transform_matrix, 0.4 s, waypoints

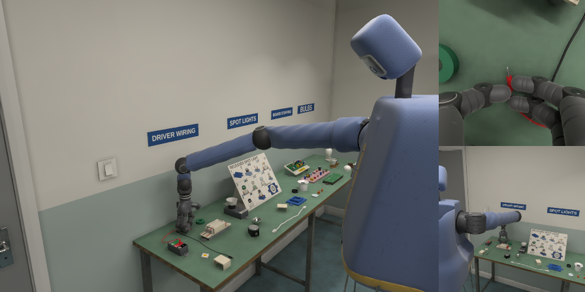R 948 -310 802, 1 0 -100, -6 100 0, 0, tips 0 -13 158, 15 8 160, -15 6 159. Base. Camera 170 916 1584, 41 -88 -22, -91 -42 -2
matrix: -0.998 -0.056 0.008 0.948 -0.056 0.998 -0.002 -0.310 -0.008 -0.002 -1.000 0.802; gripper: 0.000; thumb: 0.000 -0.013 0.158; index: 0.015 0.008 0.160; middle: -0.015 0.006 0.159
base: 0.000 0.000 0.000

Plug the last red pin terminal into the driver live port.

matrix: -0.998 -0.055 0.006 0.939 -0.055 0.998 -0.003 -0.303 -0.005 -0.003 -1.000 0.827; thumb: 0.000 -0.009 0.156; index: 0.015 0.004 0.158; middle: -0.015 0.003 0.158
